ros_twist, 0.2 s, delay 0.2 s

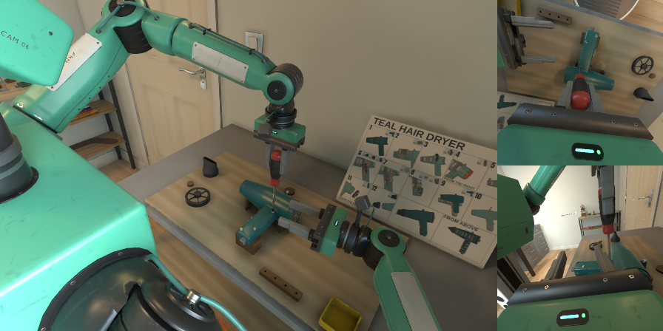R 471 -175 176, -17 99 0, 99 17 -1, 56. L 529 -92 243, 0 -1 -100, -6 100 -1, 29. Base. Camera 39 -394 651, 64 51 -58, 63 -77 2

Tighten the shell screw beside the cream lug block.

right_twist: {linear: {x: 0.000, y: 0.000, z: 0.000}, angular: {x: 0.00, y: 0.00, z: 0.00}}
right_gripper: {position: 0.056}
left_twist: {linear: {x: -0.003, y: 0.008, z: -0.005}, angular: {x: -0.04, y: 0.00, z: -2.17}}
left_gripper: {position: 0.000}
cmd_vel: {linear: {x: 0.000, y: 0.000}, angular: {z: 0.00}}
